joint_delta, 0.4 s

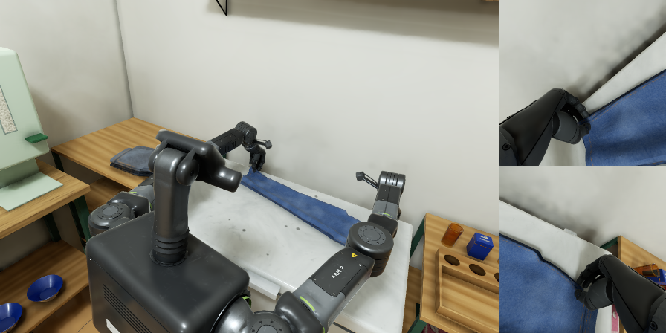R joints 103 15 -92 23 -95 71 -161, 735 -254 891, -24 4 -97, 96 -16 -24, 9, tips 15 36 124, 21 59 125, 4 60 125, -12 58 121, -28 61 110. L joints 96 21 -67 32 64 -69 11, 750 281 893, -11 -1 -99, -99 -3 11, 9, tips 15 -36 124, 21 -60 125, 4 -60 125, -12 -60 122, -28 -62 110. Torso joints 195. Base. Camera -181 -325 1577, 70 49 -52, 60 -80 7

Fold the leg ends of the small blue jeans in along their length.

R512406516306518511394517t500491501i500508500m500507500r500509500l500509500 L504522500549488508526517t499508501i500494500m500494500r500494500l501492500 B500500500
